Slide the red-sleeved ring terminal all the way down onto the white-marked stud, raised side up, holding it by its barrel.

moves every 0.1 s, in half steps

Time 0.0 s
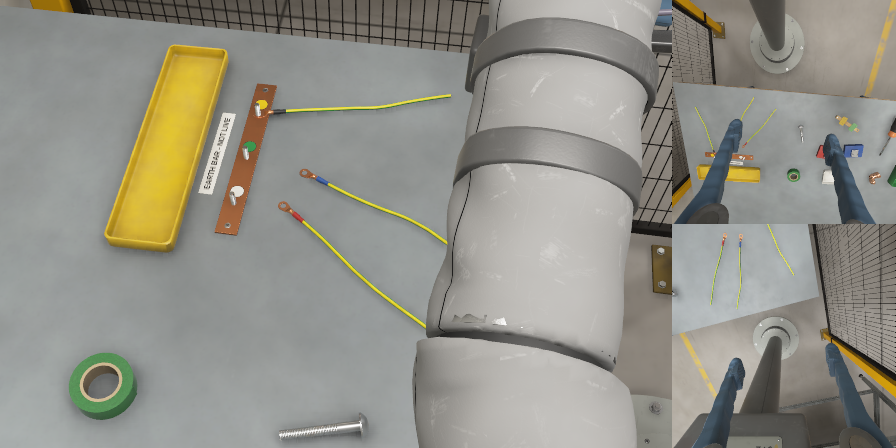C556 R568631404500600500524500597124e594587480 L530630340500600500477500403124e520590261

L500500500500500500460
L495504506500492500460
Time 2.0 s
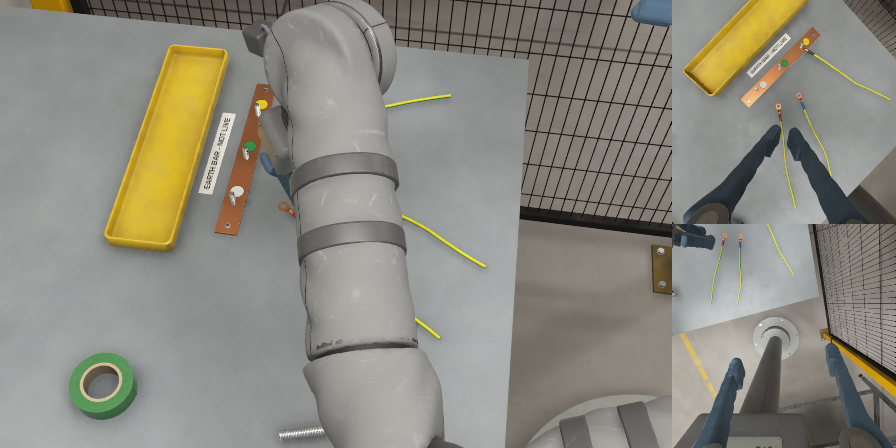C556 R568631404500600500524500597124e594587480 L490685382487596523586500550012e514638286

L480568517509436508500e502510507
L488550508506454505500e500504503
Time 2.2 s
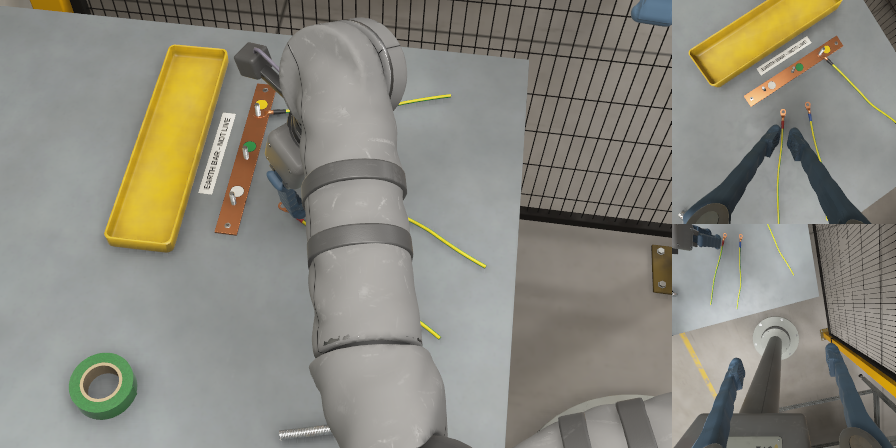C556 R568631404500600500524500597124e594587480 L488690384481596522576500565012e514639287

L495532503505470504500
L497518500e500498500
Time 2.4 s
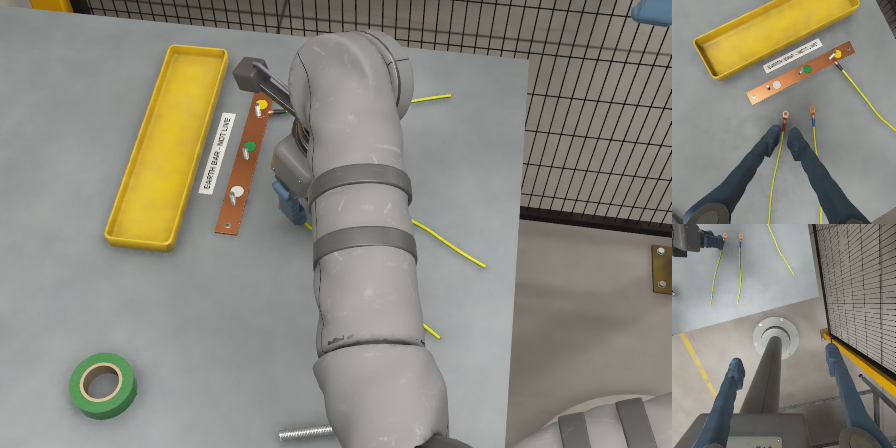C556 R568631404500600500524500597124e594587480 L488693384479595521570500571012e514639288

hold
L500502500
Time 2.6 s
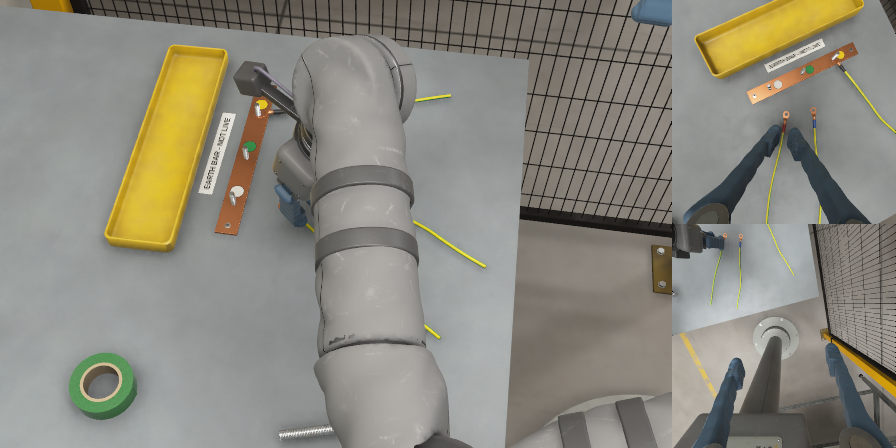C556 R568631404500600500524500597124e594587480 L488694384478595521569500572012e514639287

hold
hold
L493516505e499496504
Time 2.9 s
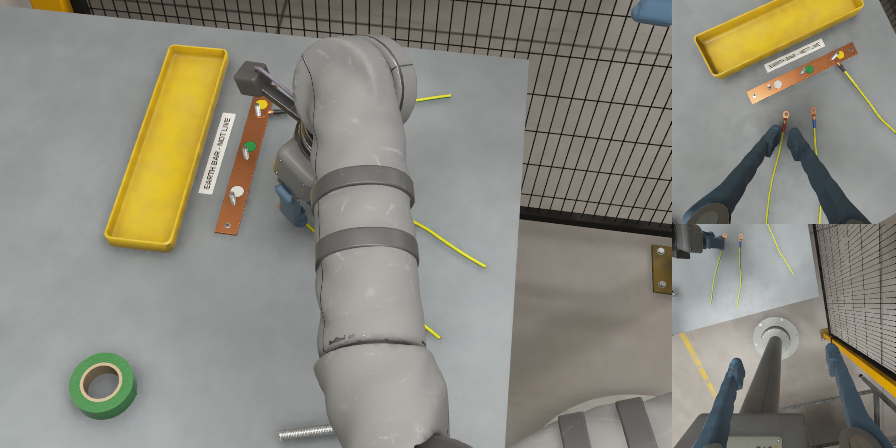C556 R568631404500600500524500597124e594587480 L488694384478595522570500572012e514639287

L489532509e498496509
L488538511e499500510
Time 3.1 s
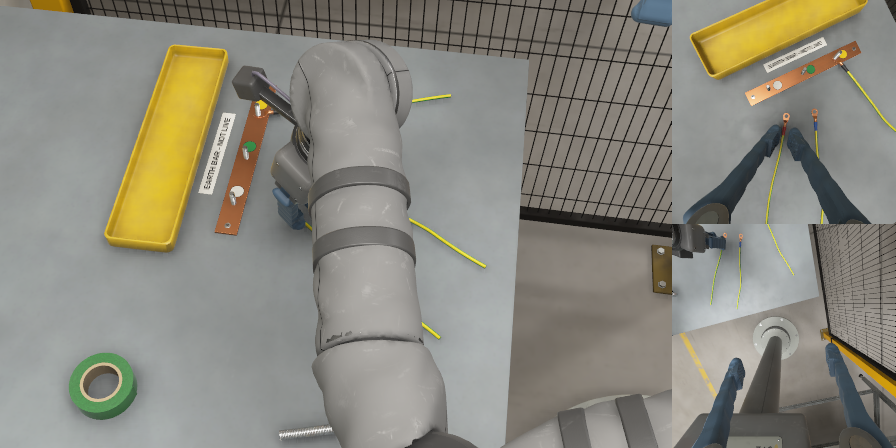C556 R568631404500600500524500597124e594587480 L487697385478595521570500572012e514638288

L491532508
L496522505
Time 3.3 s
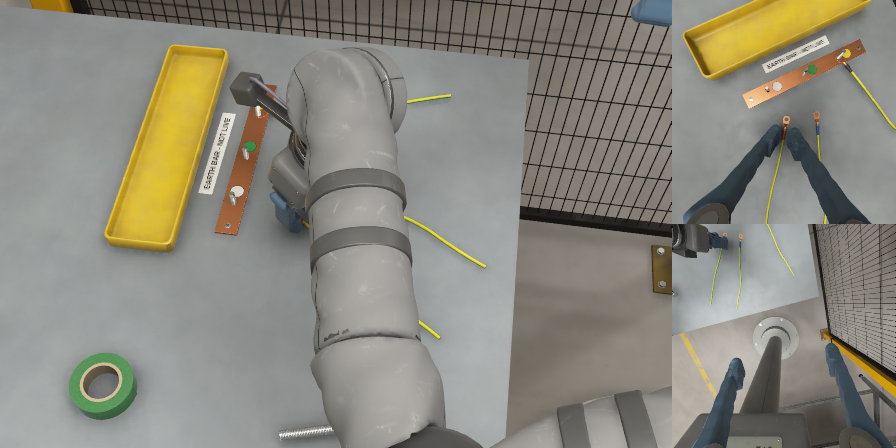C556 R568631404500600500524500597124e594587480 L486699385478595521570500572012e514639289

L499514502
hold
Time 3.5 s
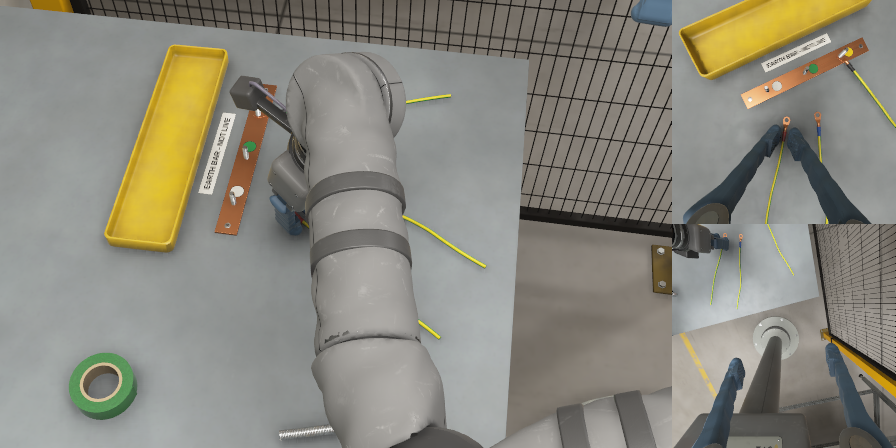C556 R568631404500600500524500597124e594587480 L486700385478595521570500572012e514639289

hold
L500504500500500500494
L500506500500500500494
L500506500500500500494
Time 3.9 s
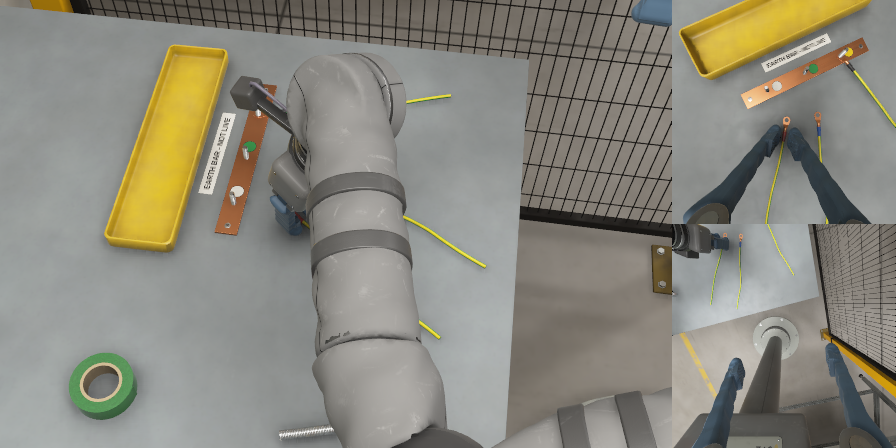C556 R568631404500600500524500597124e594587480 L486700385478595522570500572012e514639289

hold
L500506500500500500495
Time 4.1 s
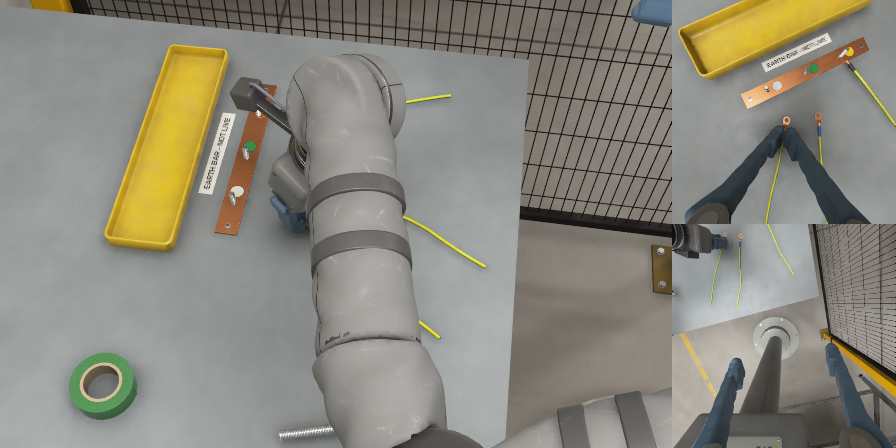C556 R568631404500600500524500597124e594587480 L486701385478595521570500572002e514639289

hold
hold
hold
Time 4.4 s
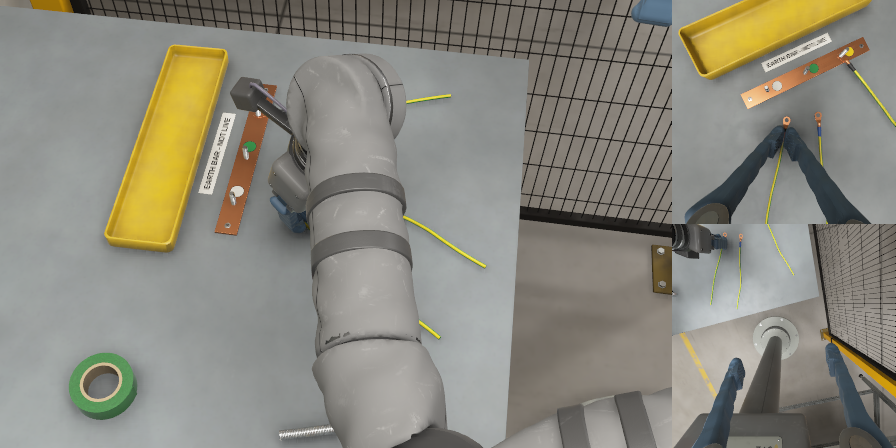C556 R568631404500600500524500597124e594587480 L486701385478595521570500572001e514639289

hold
hold
hold
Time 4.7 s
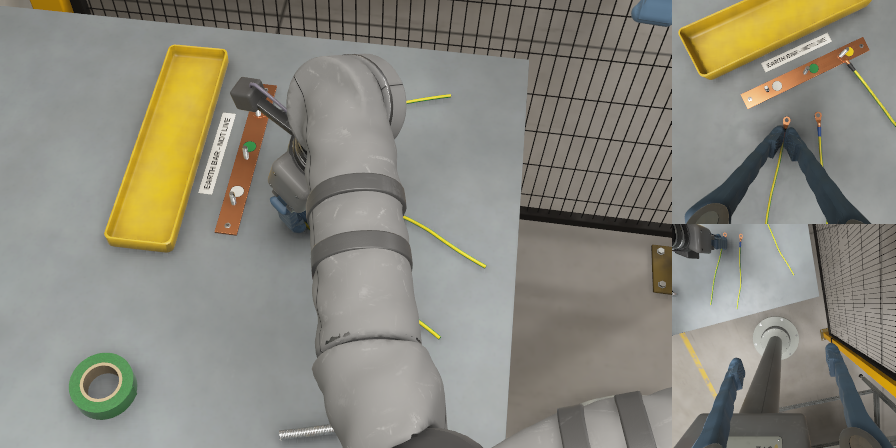C556 R568631404500600500524500597124e594587480 L486701385478595521570500572001e514639289

L499496502500494500500
L497490500502486501500
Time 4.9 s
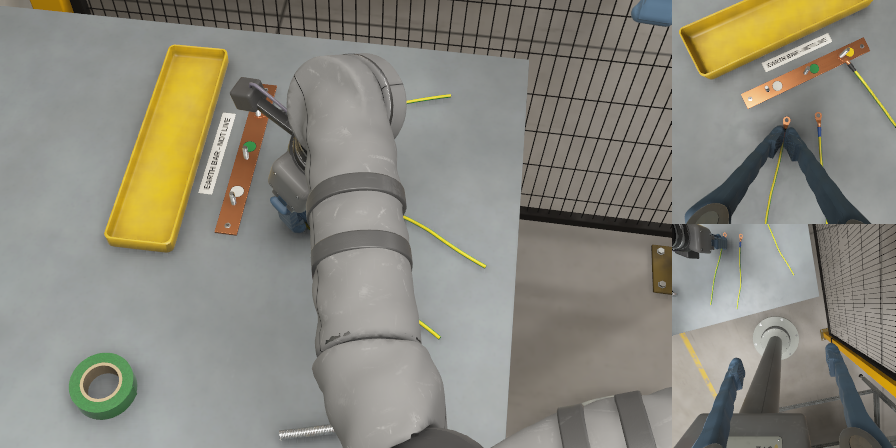C556 R568631404500600500524500597124e594587480 L486700385478595521568500573001e514639289

L492482501503474503500e494484508
L484476500502464504500e490470512
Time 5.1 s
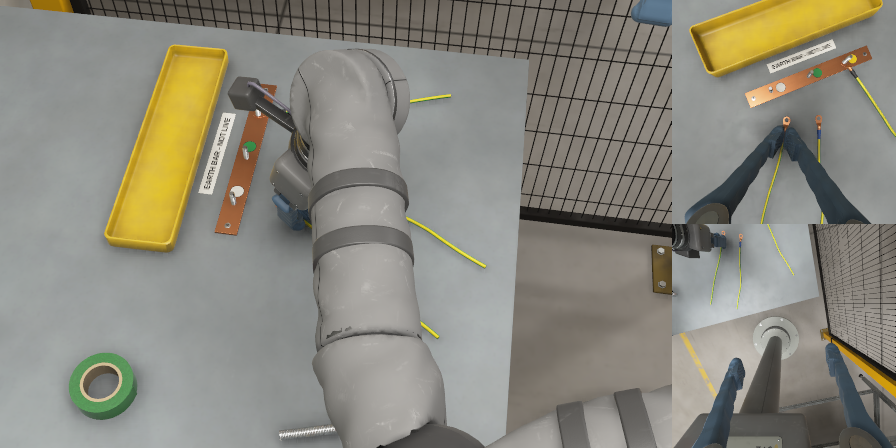C556 R568631404500600500524500597124e594587480 L485699385475595520563500578001e514639289

L473480498503452505500e486458520
L461486496503442505500e485452527
